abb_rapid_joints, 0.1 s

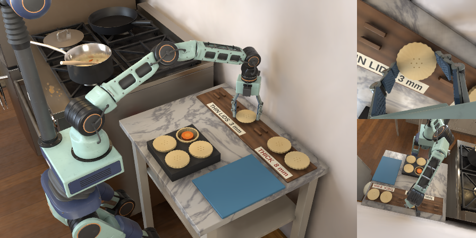R joints -7 68 -38 48 37 73 118, 701 -85 838, 0 0 -100, 65 -76 0, 88. Torso joints 307. Base. Camera -293 -1140 1941, 41 67 -62, 83 -55 -4
MoveAbsJ [-7.3,67.9,-38.5,48.0,37.0,73.2,117.8], vmax, fine, tool0;
g_MoveTo 88.4;
Set_torso [307.4];
Set_base [0.0,0.0,0.0];

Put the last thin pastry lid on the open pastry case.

MoveAbsJ [-10.3,63.1,-41.0,55.0,37.7,72.9,115.5], vmax, fine, tool0;
g_MoveTo 88.2;
Set_base [0.0,-0.1,0.0];
